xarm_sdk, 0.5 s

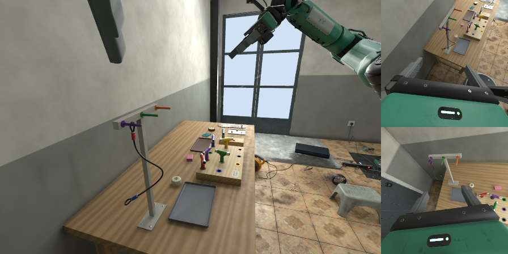R 443 -384 640, 68 31 -66, 30 -94 -14, 85. L 592 133 642, 33 -65 -68, -94 -28 -19, 110. Camera 430 265 615, 25 -91 -34, -97 -25 -3
right.set_servo_cartesian([442.8, -384.4, 639.7, -168.0, -47.6, 8.5])
right.set_gripper_position(657)
left.set_servo_cartesian([591.7, 132.6, 642.0, -164.1, -44.7, -85.0])
left.set_gripper_position(850)

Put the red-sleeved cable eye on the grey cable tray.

right.set_servo_cartesian([472.4, -349.4, 614.1, -169.7, -48.5, 6.6])
right.set_gripper_position(610)
left.set_servo_cartesian([591.6, 131.7, 642.1, -164.0, -44.8, -85.1])
